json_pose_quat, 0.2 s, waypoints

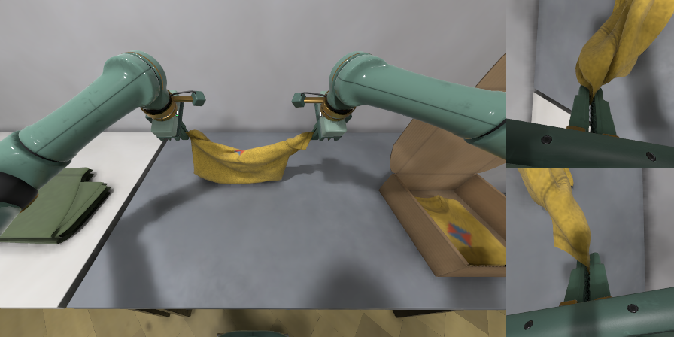R 607 -187 212, 48 -1 -88, 88 1 48, 3. L 605 202 215, 48 0 -88, -88 -2 -48, 4. Base. Head 0 45. Camera 181 0 497, 71 0 -71, 0 -100 0
{"right": {"position": [0.607, -0.187, 0.212], "rotation": [0.178, 0.682, 0.689, 0.170], "gripper": 0.003}, "left": {"position": [0.605, 0.202, 0.215], "rotation": [0.175, -0.690, 0.679, -0.178], "gripper": 0.004}, "base": [0.000, 0.000, 0.000], "head": [-0.001, 0.786]}

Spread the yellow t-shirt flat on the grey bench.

{"right": {"position": [0.595, -0.187, 0.202], "rotation": [0.173, 0.683, 0.690, 0.166], "gripper": 0.000}, "left": {"position": [0.593, 0.202, 0.204], "rotation": [0.171, -0.691, 0.681, -0.175], "gripper": 0.002}, "head": [0.013, 0.781]}
